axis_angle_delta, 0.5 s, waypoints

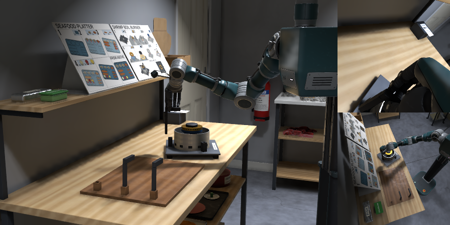R 471 -538 1040, 5 -2 -100, 9 -100 3, 7, tips 16 36 125, 21 59 126, 4 57 125, -12 55 122, -27 53 109. Base. Camera 590 1384 1390, -6 -98 -19, -100 6 0

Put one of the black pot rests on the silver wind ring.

position: -2.1 -3.4 -0.4; rotation: -0.09 0.12 -0.99 4.8; gripper: 0.0; thumb: -0.3 2.0 -0.7; index: -0.1 -1.3 -0.5; middle: 0.0 -0.4 -0.2; ring: 0.0 -0.4 -0.1
base: 0.0 0.0 0.0
